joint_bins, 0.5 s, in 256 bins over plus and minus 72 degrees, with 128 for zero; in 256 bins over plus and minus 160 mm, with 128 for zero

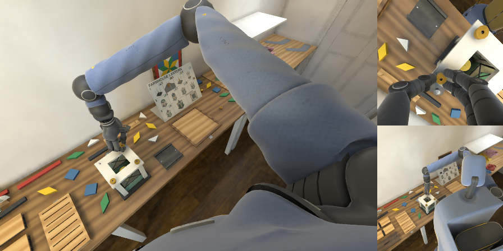R joints 95 9 -113 101 -68 1 32, 673 103 208, 0 0 -100, -86 51 0, 12, tips 0 -19 175, 15 15 177, -15 16 178. Torso joints 889. Base. Camera 129 -33 900, 58 -26 -77, -40 -91 0

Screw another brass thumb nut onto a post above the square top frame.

120 131 139 127 117 122 220 0 128 129 128 128 127 127 128 126 127 128 128 128 128
